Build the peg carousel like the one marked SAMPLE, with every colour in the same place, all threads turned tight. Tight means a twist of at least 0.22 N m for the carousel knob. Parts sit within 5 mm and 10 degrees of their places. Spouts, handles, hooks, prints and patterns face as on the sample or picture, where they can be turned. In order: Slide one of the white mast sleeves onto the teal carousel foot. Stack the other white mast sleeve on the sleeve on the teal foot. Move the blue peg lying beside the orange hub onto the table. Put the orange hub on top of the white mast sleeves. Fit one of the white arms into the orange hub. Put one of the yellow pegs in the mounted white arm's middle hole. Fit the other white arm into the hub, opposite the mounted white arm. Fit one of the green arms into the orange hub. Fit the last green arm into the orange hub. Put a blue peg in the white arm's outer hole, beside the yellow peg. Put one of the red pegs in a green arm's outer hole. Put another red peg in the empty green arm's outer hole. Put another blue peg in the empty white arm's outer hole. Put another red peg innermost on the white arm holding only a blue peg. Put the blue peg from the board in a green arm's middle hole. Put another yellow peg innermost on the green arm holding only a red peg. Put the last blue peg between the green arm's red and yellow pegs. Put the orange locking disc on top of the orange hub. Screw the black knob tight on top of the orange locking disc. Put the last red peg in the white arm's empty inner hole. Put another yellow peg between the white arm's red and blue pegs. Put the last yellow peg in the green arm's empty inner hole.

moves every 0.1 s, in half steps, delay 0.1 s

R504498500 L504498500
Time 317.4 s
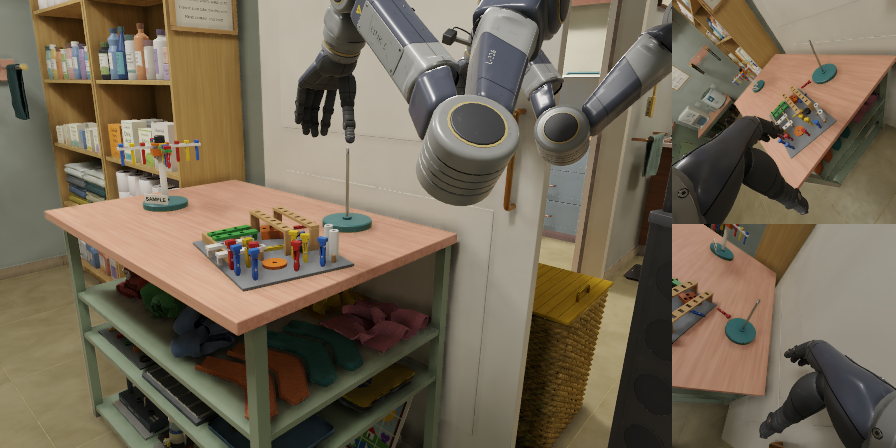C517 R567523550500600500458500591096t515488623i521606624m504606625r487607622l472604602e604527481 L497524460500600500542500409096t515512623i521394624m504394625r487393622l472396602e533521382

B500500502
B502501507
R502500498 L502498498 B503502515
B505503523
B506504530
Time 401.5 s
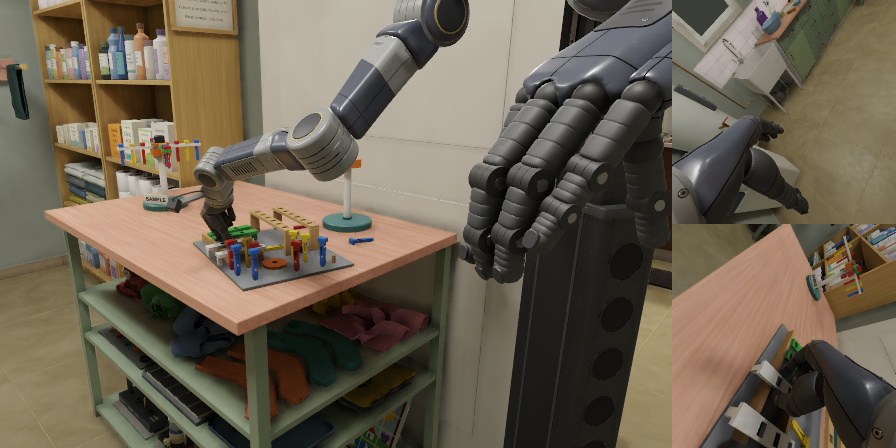C517 R432596528528594520442500582007t515531624i516562624m507543572r490541564l479539558e493528450 L531524317500600500596500527096t515512623i521394624m504394625r487393622l472396602e614521340

R502478502t501513497i501488497m500500497r500500497
R508460510500494502500t501512497m500500497l501500498
R523442527500486500500m500500497r500500497l500500498e497482476
R537434545500476500500m500500497l500500498
R550434558500470500500m500500497r500501497l500500498
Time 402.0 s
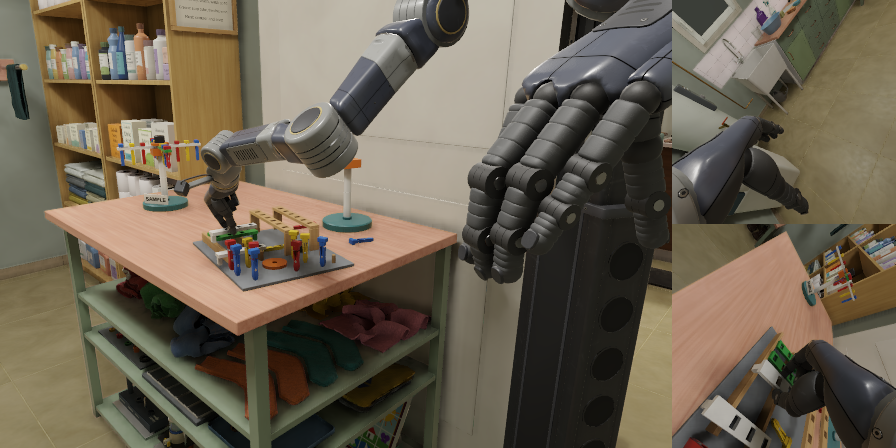C517 R437584533526594522434500575007t515531624i515562625m507543567r490540560l479540554e492524445 L531524317500600500596500527096t515512623i521394624m504394625r487393622l472396602e614521339

R556434566500466500500
R556436568500464498500m500500497r500501498l500501498
R554436568500464498500
R554436568500464500500
R556438568500462500500m500501499r500501499l500501499
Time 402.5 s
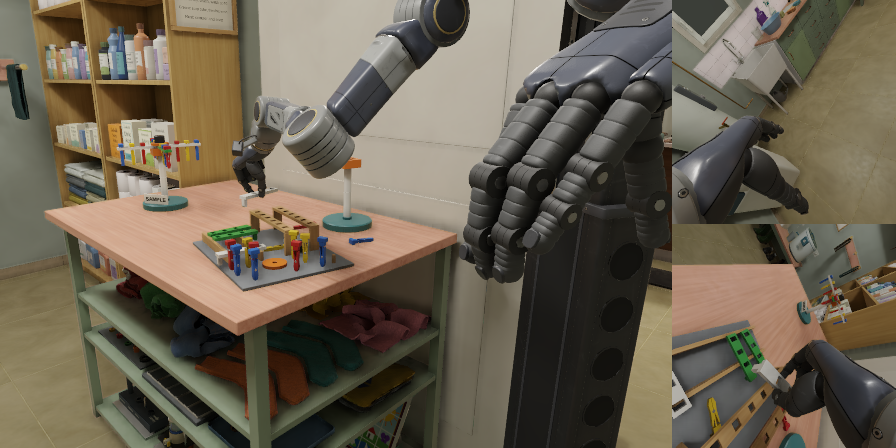C517 R450568550519594529416500554007t515531624i515562625m507543564r490541557l479540552e491527451 L531524317500600500596500527096t515512623i521394624m504394625r487393622l472396602e614521339

R556440568500462500500
R556442568500462502500
R558444570500464502500i502487496m500501500r499501499e467486603
R558448572500464500500e470474613
R558452572500462500500e478470621
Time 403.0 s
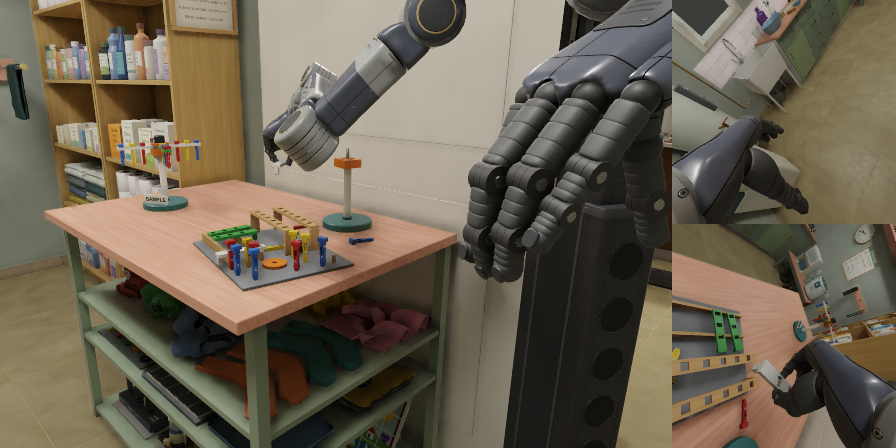C517 R466550570506594534402500518008t515531624i515562625m507545563r490543556l478541551e484526481 L531524317500600500596500527096t515512623i521394624m504394625r487393622l472396602e614520340

R560456570500462500500e492466624
R560458570500464500500e504462624
R560462572500464500500
R560464570500464500500
R560464570500466500500
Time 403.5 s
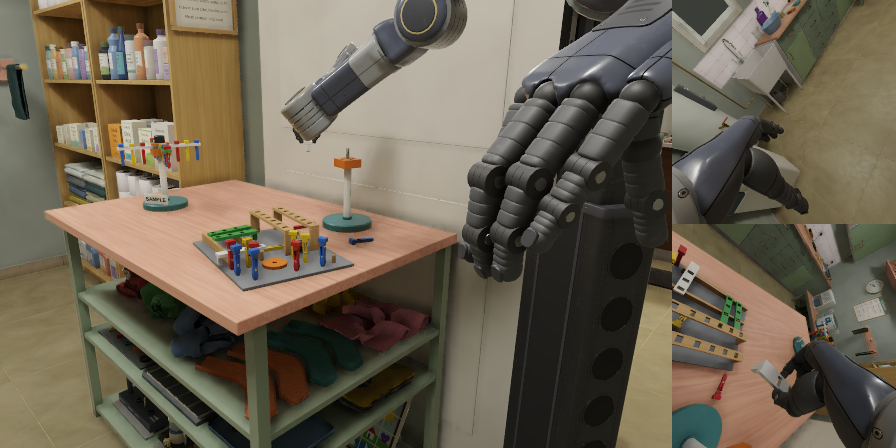C517 R482539589494594534402500482008t515531624i515562625m507545563r490543556l478541551e487516515 L531523317500600500596500527096t515512623i521394624m504394625r487393622l472396602e614521339

R560466570500466500500
R558474570500464500500
R558488568500466500500
R550516554502472502500
R533552535502480502500e549492532
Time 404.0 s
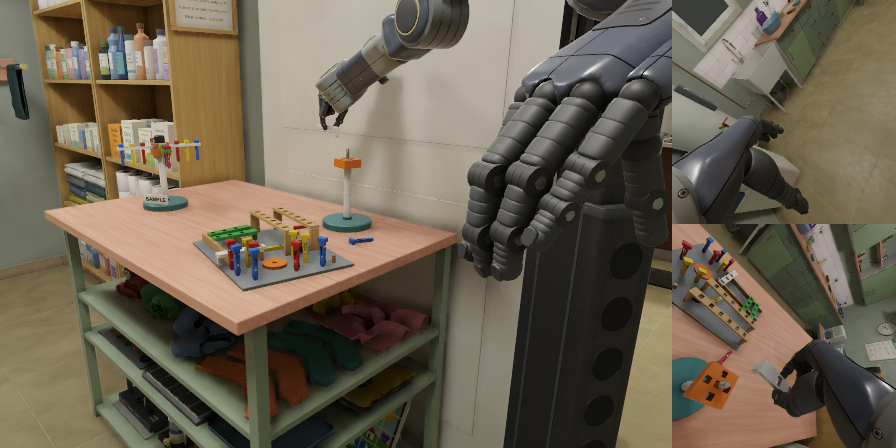C517 R497536608483594530412500452008t515531624i515562625m507545563r490543556l478541551e505505540 L531523318500600500596500527096t515512623i521394624m504394625r487393622l472396602e614521339

R515562518500490500500
R504550506
R500530500t500512497
hold
hold
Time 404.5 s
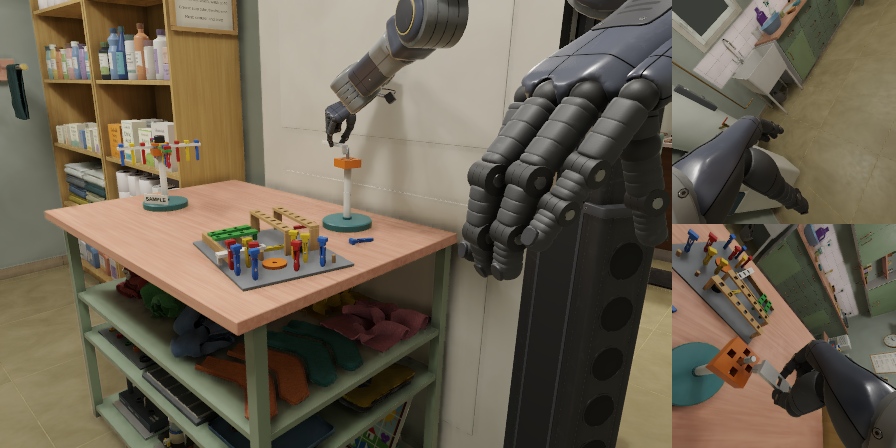C517 R498547610482594529414500448008t515531624i515562625m507545563r490543556l478541551e510507541 L531523317500600500596500527096t515512623i521394624m504394625r487393622l472396602e614520340

hold
R502498498
R502502496502500500500
R502506494504502500500
R502508494502504500500
R502510496
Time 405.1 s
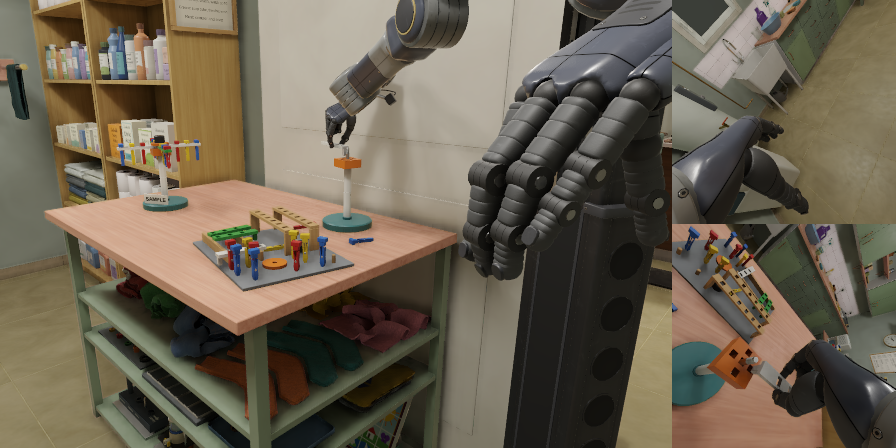C517 R499547610482593531414501449008t514531624i515562625m507545563r490543556l478541551e509508540 L531523317500600500596500527096t515512623i521394624m504394625r487393622l472396602e614520340

R502514500
R502516500
R502516500
R502520498
R502518498
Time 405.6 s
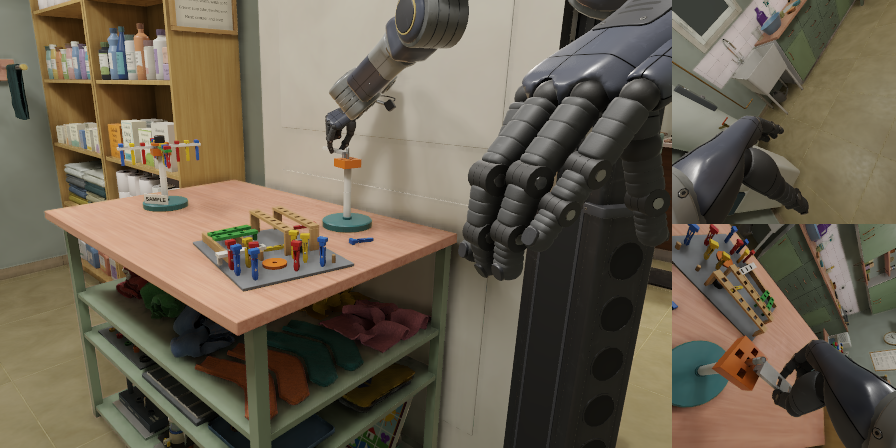C517 R499552609483593531414501450008t514531624i515562625m507545563r490543556l478541551e509510539 L531523317500600500596500527096t515512623i521394624m504394625r487393622l472396602e614520340

hold
hold
hold
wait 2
R502498498
hold
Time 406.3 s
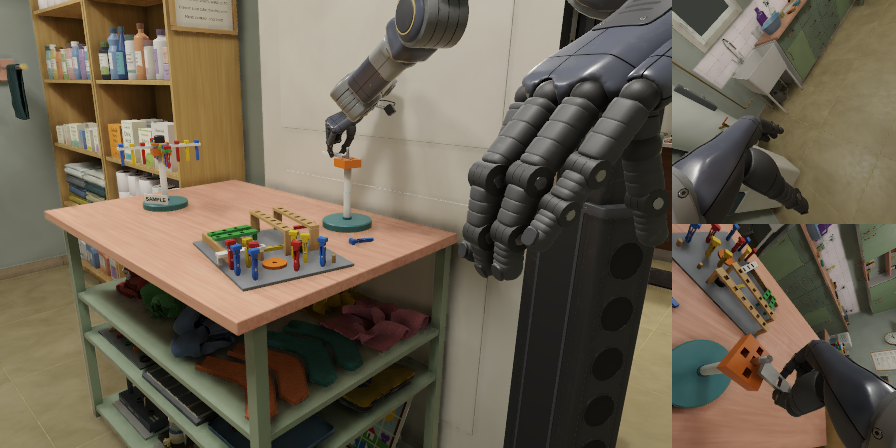C517 R499554609483593531414501450008t514531624i515562625m507545563r490543556l478541551e509511538 L531523317500600500596500527096t515512623i521394624m504394625r487393622l472396602e614520340

hold
R502498498t501509497i502491497
Rt500503499i500497499
Rt500499500i500501500
Rt500498500i500502500
